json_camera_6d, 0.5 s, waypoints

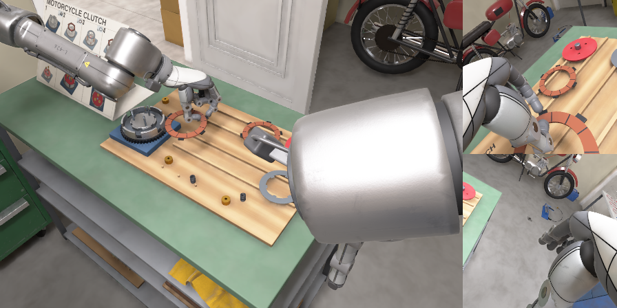R 150 94 404, 2 71 71, 76 -47 45, 104, tips 9 -10 133, 25 112 135, 7 113 135, -11 113 131. L -68 -89 876, 15 75 65, -87 41 -27, 4, tips 17 -37 122, 19 -65 124, 7 -47 72, -11 -45 64. Camera 659, -2 -71 -71
{"right": {"position": [0.150, 0.094, 0.404], "rotation": [-0.649, -0.532, 0.545, 0.761, -0.469, 0.448], "gripper": 0.104, "thumb": [0.009, -0.010, 0.133], "index": [0.025, 0.112, 0.135], "middle": [0.007, 0.113, 0.135], "ring": [-0.011, 0.113, 0.131]}, "left": {"position": [-0.068, -0.089, 0.876], "rotation": [0.471, 0.519, -0.713, -0.869, 0.414, -0.272], "gripper": 0.004, "thumb": [0.017, -0.037, 0.122], "index": [0.019, -0.065, 0.124], "middle": [0.007, -0.047, 0.072], "ring": [-0.011, -0.045, 0.064]}}

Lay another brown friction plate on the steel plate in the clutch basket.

{"right": {"position": [0.150, 0.094, 0.404], "rotation": [-0.648, -0.531, 0.546, 0.761, -0.469, 0.448], "gripper": 0.104, "thumb": [0.009, -0.010, 0.133], "index": [0.025, 0.112, 0.135], "middle": [0.007, 0.113, 0.135], "ring": [-0.011, 0.113, 0.131]}, "left": {"position": [-0.161, -0.140, 0.903], "rotation": [0.490, 0.514, -0.704, -0.853, 0.449, -0.266], "gripper": 0.000, "thumb": [0.018, -0.042, 0.120], "index": [0.019, -0.060, 0.122], "middle": [0.007, -0.047, 0.073], "ring": [-0.011, -0.045, 0.065]}}
